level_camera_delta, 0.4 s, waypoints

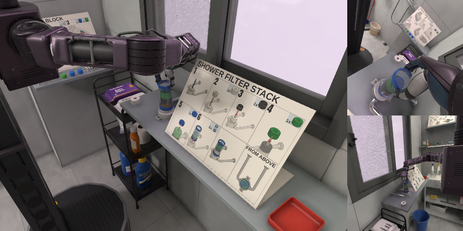R -34 441 828, 0 100 1, -73 -1 69, 51, tips 12 8 104, 20 72 106, 5 72 105, -8 35 47, -18 35 43. Base. Camera 587, 0 58 81, 100 1 0

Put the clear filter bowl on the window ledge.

R500420500499548500485t502519498i499492500m500491499r500501499l500500500 B500500500
